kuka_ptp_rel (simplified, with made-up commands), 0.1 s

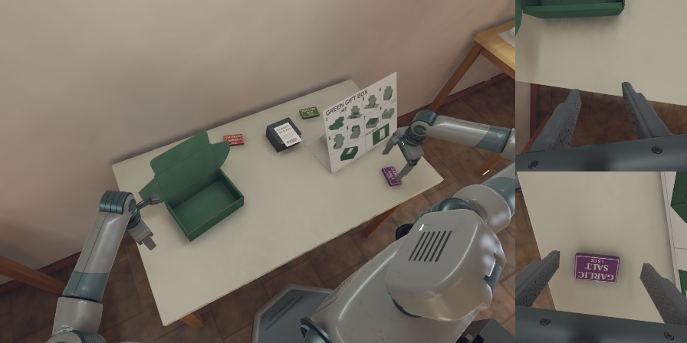R joints 96 103 -118 117 79 -71 -47, 319 -608 108, 0 1 -100, 88 -47 0, 116. L joints 73 49 -78 96 79 -90 -39, 626 324 159, 0 0 -100, -99 -10 0, 59. Torso joints 768. Base. Camera 159 279 1149, 38 -35 -85, -62 -78 4

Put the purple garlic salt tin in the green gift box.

R: PTP_REL {A1 -0.28, A2 0.08, A3 0.31, A4 -0.34, A5 0.28, A6 -0.01, A7 -0.79}
R: GRIP(120.0)
L: PTP_REL {A1 -0.01, A2 0.04, A3 0.06, A4 -0.07, A5 0.01, A6 -0.04, A7 -0.12}
L: GRIP(64.5)
